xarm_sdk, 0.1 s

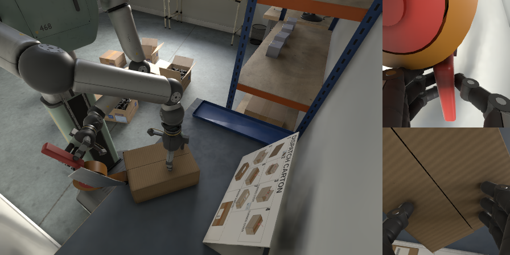R 549 29 122, -2 1 -100, -42 91 2, 90, tips 0 -54 145, 23 53 147, 0 53 146, -23 53 147. L 343 -232 220, 66 -71 24, 44 62 65, 16, tips 0 17 144, 23 -19 148, 0 -16 146, -23 -13 144. Base. Camera 860 -330 776, -38 58 -72, 82 58 4
right.set_servo_cartesian([548.6, 28.6, 122.1, 179.0, -0.7, -155.2])
right.set_gripper_position(606)
right.move_thumb(0.0, -54.2, 145.0)
right.move_index(23.0, 52.7, 146.6)
right.move_middle(0.0, 53.4, 146.2)
right.move_ring(-23.0, 52.8, 146.8)
left.set_servo_cartesian([343.5, -231.9, 220.1, 69.4, 46.1, 27.5])
left.set_gripper_position(106)
left.move_thumb(0.0, 17.1, 143.6)
left.move_index(23.0, -19.5, 147.8)
left.move_middle(0.0, -16.4, 146.4)
left.move_ring(-23.0, -13.5, 144.3)
base.move(0.0, 0.0, 0.0)

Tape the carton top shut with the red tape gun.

right.set_servo_cartesian([549.4, 25.5, 112.3, 178.0, -1.2, -154.8])
right.set_gripper_position(632)
right.move_thumb(0.0, -57.9, 145.1)
right.move_index(23.0, 53.3, 147.2)
right.move_middle(0.0, 52.7, 145.9)
right.move_ring(-23.0, 50.6, 147.5)
left.set_servo_cartesian([346.4, -226.9, 234.5, 69.7, 45.4, 28.3])
left.set_gripper_position(8)
left.move_thumb(0.0, -9.9, 130.0)
left.move_index(23.0, 6.6, 136.7)
left.move_middle(0.0, 2.6, 138.3)
left.move_ring(-23.0, -1.1, 139.4)
